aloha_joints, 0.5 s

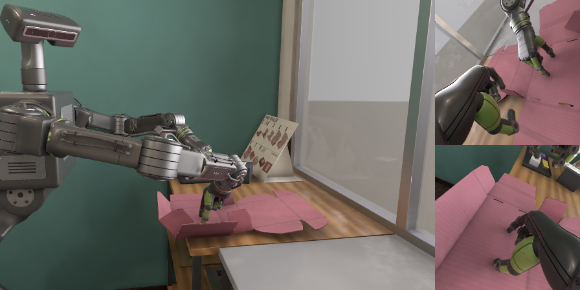R joints 81 20 -99 64 129 -61 -52, 491 -15 17, -29 2 -96, 6 100 0, 39, tips 17 11 125, 15 87 126, 7 44 70, -10 41 62, -21 40 56. L joints 61 56 -60 108 80 -51 -5, 507 155 122, 14 -15 -98, -61 76 -21, 27, tips 16 -18 106, 16 -76 107, 6 -44 74, -10 -40 66, -22 -39 60. Torso joints 350. Base. Camera 303 -1099 444, 20 96 -17, 98 -20 2
[1.071, 0.970, -1.044, 1.887, 1.389, -0.895, -0.091, 0.28, 0.016, -0.018, 0.106, 0.016, -0.076, 0.107, 0.006, -0.044, 0.074, -0.010, -0.040, 0.066, -0.022, -0.039, 0.060, 1.408, 0.352, -1.730, 1.115, 2.243, -1.071, -0.905, 0.40, 0.017, 0.011, 0.125, 0.015, 0.087, 0.126, 0.007, 0.044, 0.070, -0.010, 0.041, 0.062, -0.021, 0.040, 0.056, 0.350, 0.000, 0.000, 0.000]

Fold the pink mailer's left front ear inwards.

[0.891, 1.162, -1.100, 2.363, 1.008, -0.847, 0.355, 0.28, 0.016, -0.018, 0.106, 0.016, -0.076, 0.107, 0.006, -0.043, 0.074, -0.010, -0.040, 0.066, -0.021, -0.039, 0.060, 1.396, 0.345, -1.741, 1.102, 2.234, -1.072, -0.910, 0.50, 0.015, 0.004, 0.125, 0.015, 0.090, 0.126, 0.007, 0.044, 0.072, -0.010, 0.040, 0.064, -0.021, 0.040, 0.057, 0.350, 0.000, 0.000, 0.000]
